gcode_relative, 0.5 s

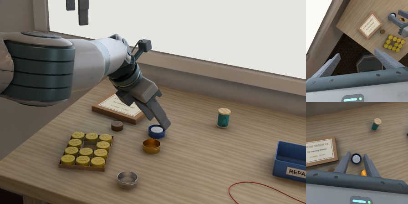R 816 -83 46, 54 18 -82, 31 -95 0, 48. L 676 178 261, 0 0 -100, 0 -100 0, 128. Camera 380 -1031 631, 36 81 -46, 92 -38 4

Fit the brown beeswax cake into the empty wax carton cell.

T1 G91 G1 X-64.7 Y44.5 Z16.7
